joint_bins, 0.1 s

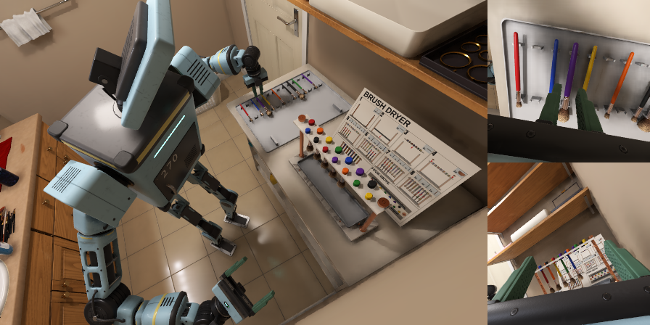R joints 29 50 -28 95 7 46 -111, 506 -249 223, 51 73 45, 86 -41 -31, 99. L joints -39 41 61 128 68 -100 -51, 152 553 92, 2 -1 -100, 69 73 1, 22. Torso joints 476. Base. Camera 632 -272 906, -38 42 -82, 89 41 -20

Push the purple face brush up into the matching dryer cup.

128 128 128 128 128 128 128 231 128 126 124 126 123 132 128 52 128 128 128 128
